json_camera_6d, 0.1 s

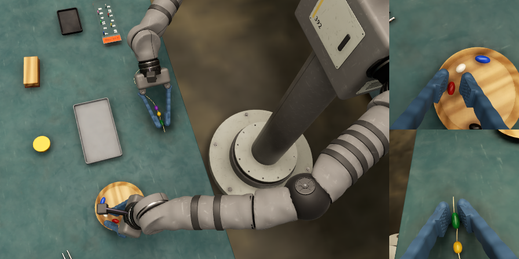R -99 -22 1285, 20 94 26, -94 26 -21, 10. L -225 244 1148, -54 21 81, 25 -88 40, 17. Camera 1203, 10 -39 -92
{"right": {"position": [-0.099, -0.022, 1.285], "rotation": [0.270, 0.208, -0.940, -0.943, 0.255, -0.214], "gripper": 0.010}, "left": {"position": [-0.225, 0.244, 1.148], "rotation": [-0.800, -0.422, -0.426, 0.252, -0.881, 0.400], "gripper": 0.017}}

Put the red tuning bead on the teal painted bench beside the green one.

{"right": {"position": [-0.099, -0.022, 1.284], "rotation": [0.270, 0.207, -0.940, -0.943, 0.255, -0.214], "gripper": 0.007}, "left": {"position": [-0.225, 0.246, 1.154], "rotation": [-0.805, -0.405, -0.433, 0.231, -0.887, 0.400], "gripper": 0.017}}
